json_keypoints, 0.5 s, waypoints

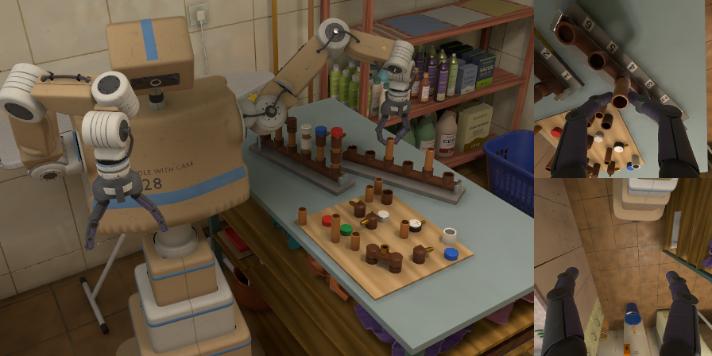R 383 -143 1116, 0 0 -100, 0 100 0, 126, tips 0 -74 146, 0 74 147. L -30 717 932, -1 -4 -100, 17 99 -4, 16, tips 0 13 144, 0 -20 145. Base. Camera 1363 -180 1826, -80 28 -53, 35 94 -4
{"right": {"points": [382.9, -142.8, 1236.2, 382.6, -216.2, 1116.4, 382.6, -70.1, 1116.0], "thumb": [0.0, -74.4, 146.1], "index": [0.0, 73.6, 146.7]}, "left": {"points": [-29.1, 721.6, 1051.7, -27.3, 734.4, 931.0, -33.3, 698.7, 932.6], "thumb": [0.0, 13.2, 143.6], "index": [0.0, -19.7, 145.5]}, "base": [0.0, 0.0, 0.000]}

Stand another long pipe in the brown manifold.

{"right": {"points": [383.1, -143.6, 1236.0, 383.0, -216.8, 1116.1, 382.7, -70.7, 1116.0]}, "left": {"points": [-29.7, 721.8, 1051.9, -26.8, 738.6, 931.0, -34.3, 693.8, 933.1], "thumb": [0.0, 18.9, 144.1], "index": [0.0, -25.0, 146.2]}, "base": [0.0, 0.1, -0.001]}
